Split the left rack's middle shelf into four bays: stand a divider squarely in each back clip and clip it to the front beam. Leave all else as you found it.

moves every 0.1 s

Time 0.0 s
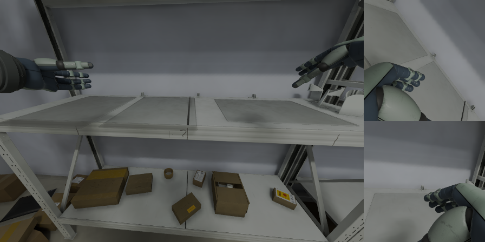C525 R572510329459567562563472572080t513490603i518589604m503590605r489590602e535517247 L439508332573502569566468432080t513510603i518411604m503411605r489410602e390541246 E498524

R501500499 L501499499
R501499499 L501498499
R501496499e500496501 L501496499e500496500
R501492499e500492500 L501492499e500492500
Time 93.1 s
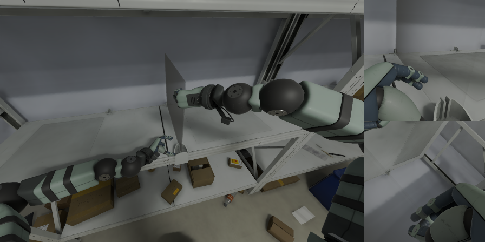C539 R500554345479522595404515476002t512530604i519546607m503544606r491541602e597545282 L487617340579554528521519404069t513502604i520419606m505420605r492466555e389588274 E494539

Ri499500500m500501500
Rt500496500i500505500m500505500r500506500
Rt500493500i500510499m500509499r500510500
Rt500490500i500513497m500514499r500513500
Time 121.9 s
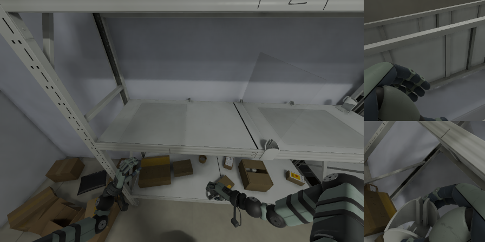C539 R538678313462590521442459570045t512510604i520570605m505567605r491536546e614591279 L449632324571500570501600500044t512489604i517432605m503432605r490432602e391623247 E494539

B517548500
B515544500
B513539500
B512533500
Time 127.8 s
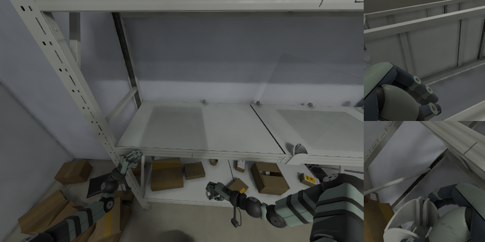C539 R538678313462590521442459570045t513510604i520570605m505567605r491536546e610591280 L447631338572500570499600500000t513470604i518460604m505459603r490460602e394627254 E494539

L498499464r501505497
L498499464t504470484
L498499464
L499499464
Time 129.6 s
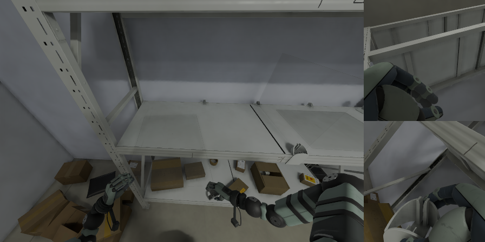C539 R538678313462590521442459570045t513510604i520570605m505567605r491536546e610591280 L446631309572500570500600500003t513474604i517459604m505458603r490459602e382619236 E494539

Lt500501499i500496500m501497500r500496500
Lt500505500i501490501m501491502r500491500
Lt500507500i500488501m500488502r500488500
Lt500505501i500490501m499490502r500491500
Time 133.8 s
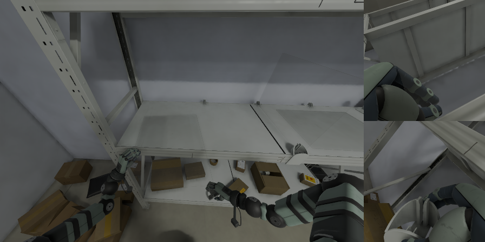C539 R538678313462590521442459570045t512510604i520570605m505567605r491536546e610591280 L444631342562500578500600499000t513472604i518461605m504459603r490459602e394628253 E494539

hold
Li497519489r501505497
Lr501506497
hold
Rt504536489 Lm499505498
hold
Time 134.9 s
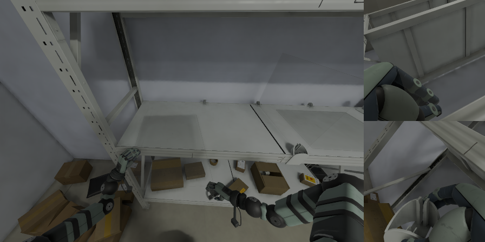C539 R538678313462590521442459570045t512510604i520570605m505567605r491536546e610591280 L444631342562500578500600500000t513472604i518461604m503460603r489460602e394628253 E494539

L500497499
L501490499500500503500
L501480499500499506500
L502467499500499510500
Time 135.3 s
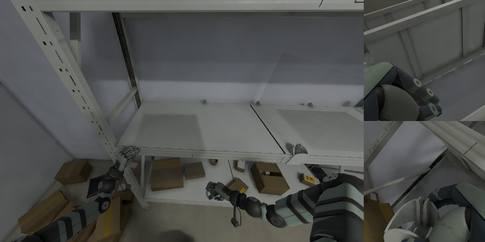C539 R538678313462590521442459570045t512510604i520570605m505567605r491536546e610591280 L445626342562504579494600500000t513472604i518461604m503460603r489461602e390623253 E494539

L503458500500499513500
L505455500500499514500
L507456499500499514500
L509456500500499514500e485468493
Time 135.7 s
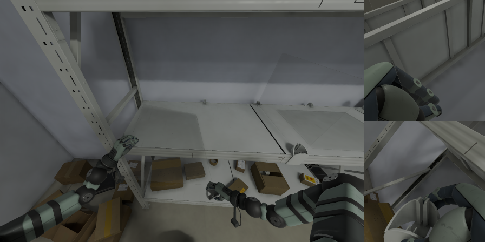C539 R538678313462590521442459570045t512510604i520570605m505567605r491536546e610591280 L447608343558517579473596499000t513472604i518461604m503460603r489460602e380606251 E494539

L511456500500499514500e489472494
L514457500500499515500
L516458501500499515500
L518459501500499514500
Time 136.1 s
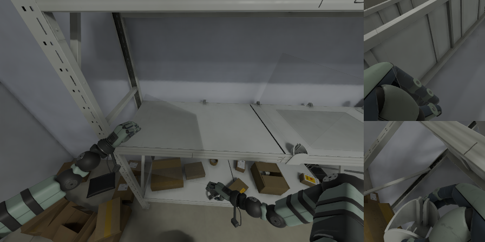C539 R538678313462590521442459570045t512510604i520570605m505567605r491536546e610591280 L453590344552530580452588499000t513472604i518461604m503460603r489460602e376594250 E494539

L519460500501499514500
L521461500501499515500t504468484r502507496
Rt505537488 L523462500501499515500
L526463501501499514500e509481523
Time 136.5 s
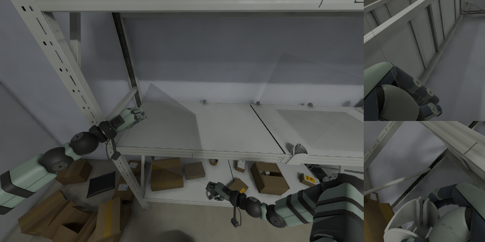C539 R538678313462590521442459570045t513510604i520570605m505567605r491536546e610591280 L462575345544539581434575499000t513472604i518461604m503460604r490460602e377585254 E494539

L528465501501499514500
L529467500501500515500
L531468500501500515500
L533470500502499515500
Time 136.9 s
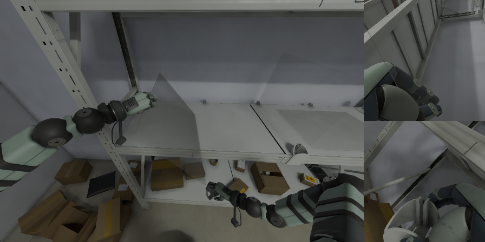C539 R538678313462590521442459570045t513510604i520570605m505567605r491536546e610591280 L475562346534547581419558500000t513472604i518461604m503460604r490460602e383573266 E494539

L534473499502499515500
L536475499502500515500
L537477498502500515500e535465523
L538479498503500515500
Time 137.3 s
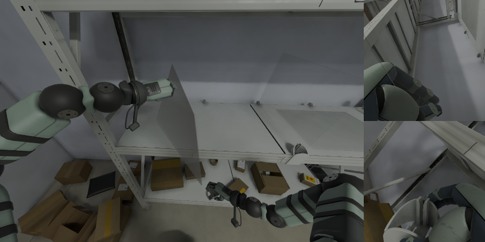C539 R538678313462590521442459570045t513510604i520570605m505567605r491536546e610591280 L491553347522552583407538502000t513472604i518461604m503460604r490460602e396557276 E494539

L539481498503500515500
L540484497503501515500
L540487496503501515500
L540489497504501514500e549473506
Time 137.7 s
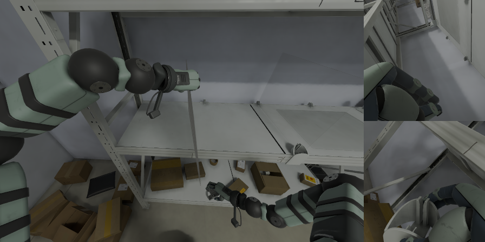C539 R538678312462590521442459570045t513510604i520570605m505567605r491536546e610591280 L508547347512552584401515504000t514471604i518461604m503460604r490460602e415541281 E494539

Rt503536488 L538489496504501513500e548477503
L529483496505500511500t502469484m501506496e540480498
L518476496506500507500e530482493
L507474496506501503500e517487492
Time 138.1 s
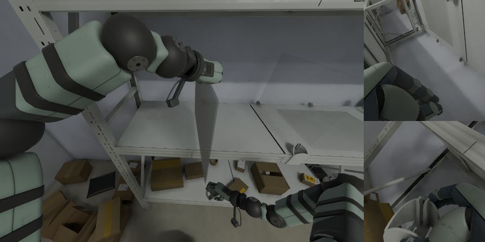C539 R537678312462590521442459570045t513510604i520570605m505567605r491536546e609591280 L519540346505549587400500506000t515471604i518461605m504460603r490462602e432532279 E494539

L500477496505500501500e508492494
L497485497504500500500
hold
L499498499
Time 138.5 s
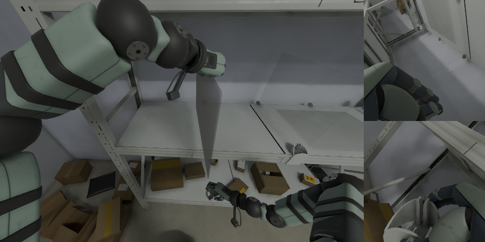C539 R538678313462590521442459570045t513510604i520570605m505567605r491536546e610591280 L519535346505546589400500506000t515471604i518461605m504461603r490462601e435530278 E494539

hold
Lt499469484m500505497r501505497
B500494500
Rt502536489 B500484500
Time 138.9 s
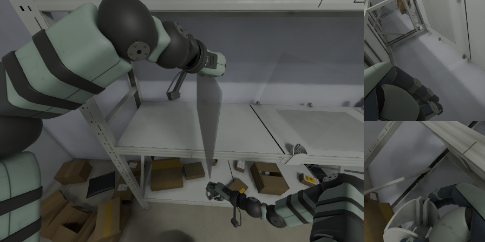C539 R538678313462590521442459570045t513510604i520570605m505567605r491536546e610591280 L520535346505546589400500506000t515471604i518460605m503461603r490462601e435530278 E494539

B501473499
B501463499
B501455498
B501449498
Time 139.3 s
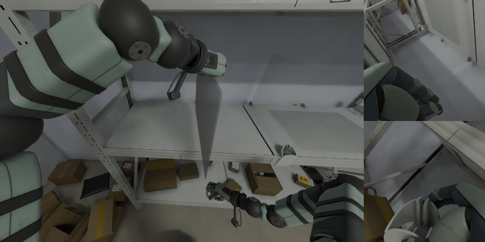C539 R538678313462590521442459570045t512510604i520570605m505567605r491536546e607591279 L520536346505546589400499506000t515471604i518461605m503460603r490462601e433530277 E494539

B501446498
L498497497t498470484r500504497 B501444499
B501446499
B501449498
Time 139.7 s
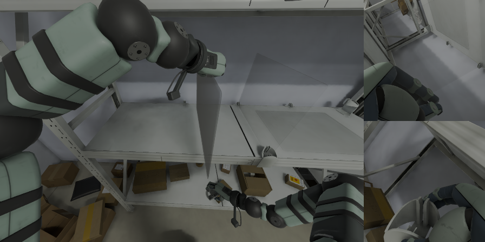C539 R537678313462590521442459570045t512510604i520570605m505567605r491536546e606591279 L520535346505546589400499506000t515471604i518460605m503460603r489462601e431530277 E494539

B501454498
Lr502506497 B501462499
B500472499
B500482499
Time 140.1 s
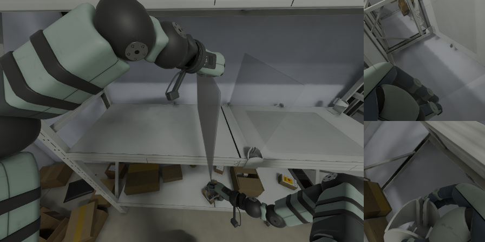C540 R536678312461590521442459570045t512510604i520570605m505567605r491536546e606591280 L519536346505546589400499506000t515471604i518460605m503461603r490462601e431530277 E494539

hold
Lt497470484i497520488m501506496r501504498
hold
hold
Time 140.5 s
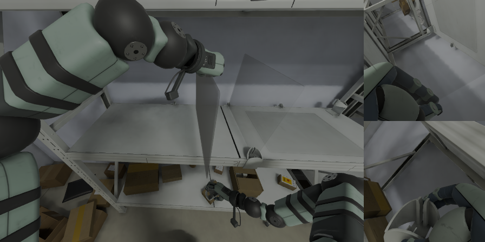C539 R538678312462590521442459570045t512510604i520570605m505567605r491536546e610591280 L519535347505546589400500506000t514471604i518461604m504461603r490462601e435530278 E494539

Li497520489m500505497
hold
hold
hold
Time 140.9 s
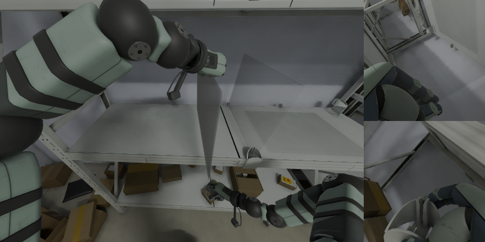C539 R538678312462590521442459570045t512510604i520570605m505567605r491536546e609591280 L520535346505546589400499506000t514471604i518460605m504461603r490462601e434530278 E494539

hold
hold
L492499502500500500500
L486500508
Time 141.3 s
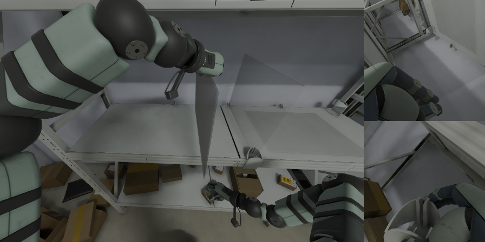C539 R538678313462590521442459570045t512510604i520570605m505567605r491536546e609591280 L518536348505547588400500506000t514471604i518461605m504460603r490462601e434530278 E494539

L477501515502501501500
L470501520
L466501522502501501500t496470484
L466501522502501502500
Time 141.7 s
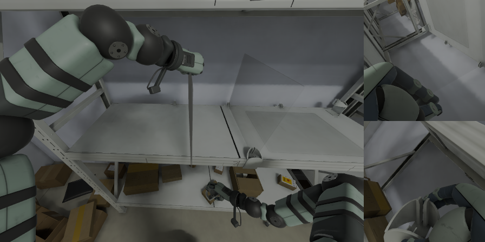C539 R538678312462590521442459570045t512510604i520570605m505567605r491536546e610591280 L505538357505547588400498507000t514471604i518461605m504461603r490462601e428533279 E494539

L468500521
L469501520503501501500
L469502521503501501500e491511506
L468502521502501501500
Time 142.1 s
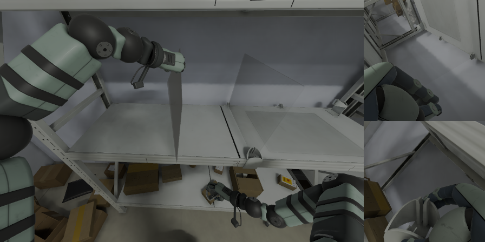C539 R538678312462590521442459570045t512510604i520570605m505567605r491536546e610591280 L492539368506546589400496509000t514471604i518461605m504460603r490462601e423536280 E494539

L467501522502501501500
L469501520
L476500515502500501500
L484499508502500501500
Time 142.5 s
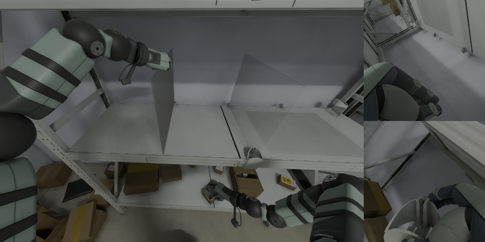C539 R538678312462590521442459570045t512510604i520570605m505567605r491536546e610591279 L481541376506546589401494510000t513471604i518461605m504460603r490462601e423538281 E494539

L493499502
L498500498
L500501497502500500500
L499500497
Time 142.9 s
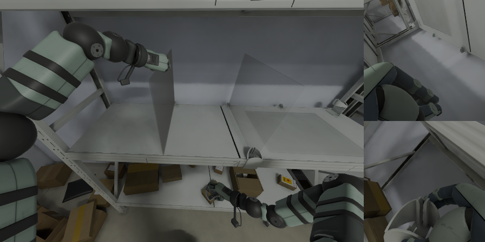C539 R538678312462590521442459570045t512510604i520570605m505567605r491536546e610591279 L480542377506546589401494510000t513471604i518461605m504460603r490462601e423538282 E494539

Rt504536489m499481494 L498500498
hold
hold
hold
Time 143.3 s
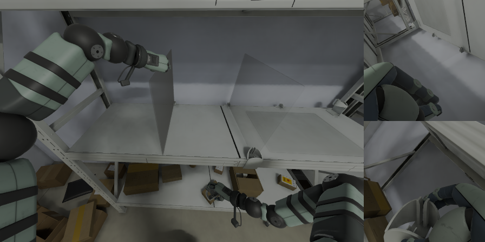C539 R538678312462590521442459570045t512510604i520570605m504567605r491536546e610591279 L480542377506546589401494510000t513471604i518461605m504460603r490462601e422539282 E494539

L502497497
L504496497503499500500
L505495498
L505496498503499500500
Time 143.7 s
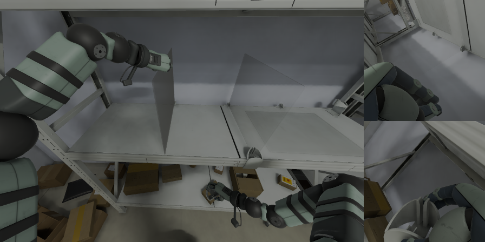C539 R538678312462590521442459570045t512510604i520570605m504567605r491536546e610591279 L482542377505545589401493509000t513471604i518461605m504460603r490462601e423538282 E494539

L503498497
L500500497
L498500498
L498500498
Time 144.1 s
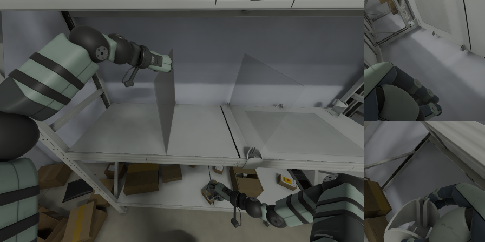C539 R538678312462590521442459570045t512510604i520570605m504567605r491536546e610591279 L483542377504545589401493508000t513471604i518461605m504460603r490462601e423539282 E494539

L498500497
L499499497
hold
hold
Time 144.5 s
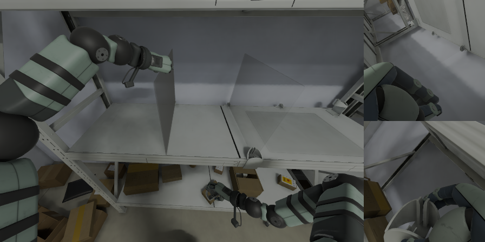C539 R538678312462590521442459570045t512510604i520570605m504567605r491536546e610591279 L482543377504545589401493508000t513471604i518461605m504460603r490462601e423539282 E494539

L499495499
L498493501501500500500
L498492503
L498493503501500500500
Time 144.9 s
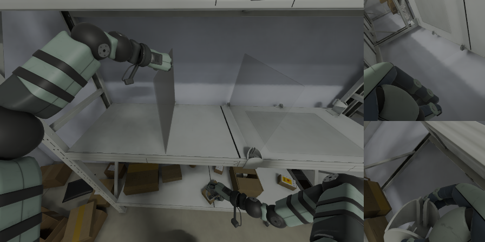C539 R538678312462590521442459570045t512510604i520570605m504567605r491536546e610591279 L482541379504545589401493508000t513471604i518461605m504460603r490462601e426538282 E494539

L498496500501500500500
L498499498
L498501497
L498501497
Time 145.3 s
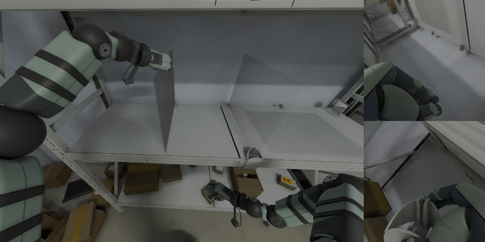C539 R538678312462590521442459570045t512510604i520570605m504567605r491536546e610591279 L482542380504546589401493508000t513471604i518461605m504460603r490462601e427538283 E494539

L499501498
L499500498
hold
L499498497
hold
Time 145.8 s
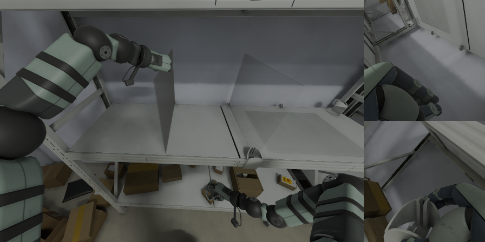C539 R538678312462590521442459570045t512510604i520570605m504567605r491536546e610591279 L482543380504546589401493508000t513471604i518461605m504460603r490462601e426539283 E494539

hold
L498498497t496470485i497521488m500506496r501504498
L497497497
L496497497
L496497498m502507495
